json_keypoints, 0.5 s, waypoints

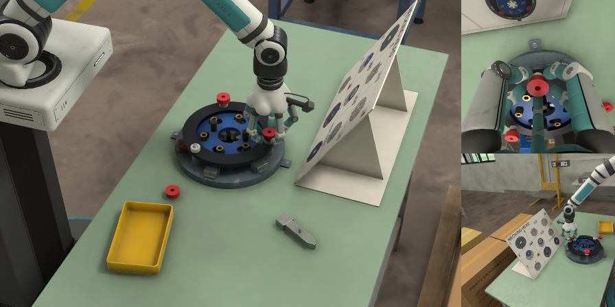R 594 136 891, 0 0 -100, -91 -42 0, 39, tips 0 -28 146, 26 -9 146, 16 22 146, -16 22 147, -27 -9 147. Base. Camera 963 -1196 2108, -24 69 -68, 95 31 -2
{"arm": {"points": [594.2, 136.5, 1010.7, 620.7, 148.8, 890.7, 567.4, 124.2, 890.8], "thumb": [0.0, -27.6, 146.1], "index": [25.9, -8.6, 146.1], "middle": [15.8, 21.8, 146.1], "ring": [-16.4, 22.2, 147.0], "little": [-26.7, -9.1, 147.0]}, "base": [0.0, 0.0, 0.000]}

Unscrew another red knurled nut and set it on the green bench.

{"arm": {"points": [594.5, 137.2, 1010.6, 604.6, 151.3, 890.6, 583.5, 123.2, 890.6], "thumb": [0.0, -20.6, 146.2], "index": [17.3, -5.7, 146.3], "middle": [10.7, 15.2, 146.8], "ring": [-10.9, 15.3, 146.1], "little": [-19.1, -6.2, 146.5]}, "base": [-0.1, 0.1, 0.000]}
